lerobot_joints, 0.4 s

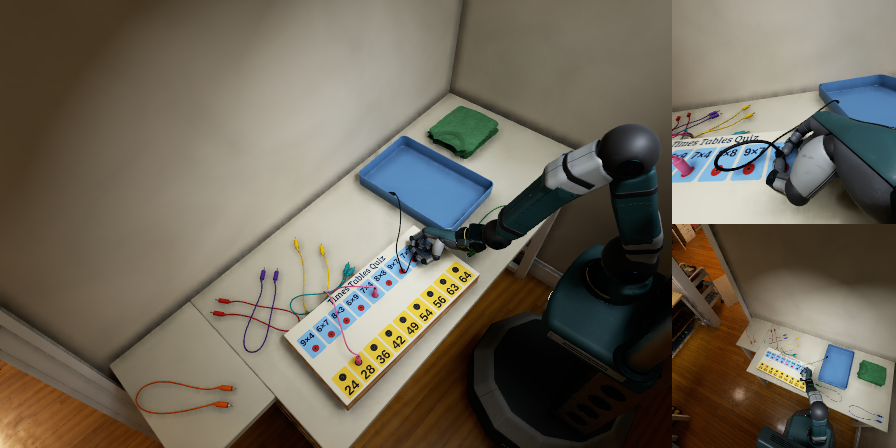R joints -24 16 142 -36 65, 492 236 60, 26 71 -65, 93 -37 -4, 2, tips 21 34 106, 19 58 107, 6 45 63. Torso joints 486. Base. Camera 155 825 1098, 45 -41 -79, -75 -66 -8
{"j1.pos": -24.3, "j2.pos": 16.3, "j3.pos": 142.1, "j4.pos": -35.6, "j5.pos": 64.5, "grip.pos": 2, "thumb_x.pos": 21.4, "thumb_y.pos": 34.3, "thumb_z.pos": 106.3, "index_x.pos": 19.1, "index_y.pos": 57.6, "index_z.pos": 106.7, "middle_x.pos": 6.3, "middle_y.pos": 45.0, "middle_z.pos": 62.7, "t1.pos": 485.8, "forward.pos": 0.0, "left.pos": 0.0, "turn_left.pos": 0.0}

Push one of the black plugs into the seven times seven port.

{"j1.pos": -24.3, "j2.pos": 16.1, "j3.pos": 142.1, "j4.pos": -34.8, "j5.pos": 64.7, "grip.pos": 0, "thumb_x.pos": 21.4, "thumb_y.pos": 33.4, "thumb_z.pos": 106.2, "index_x.pos": 18.4, "index_y.pos": 57.6, "index_z.pos": 106.6, "middle_x.pos": 6.3, "middle_y.pos": 45.0, "middle_z.pos": 62.7, "t1.pos": 485.2, "forward.pos": 0.0, "left.pos": 0.0, "turn_left.pos": 0.0}
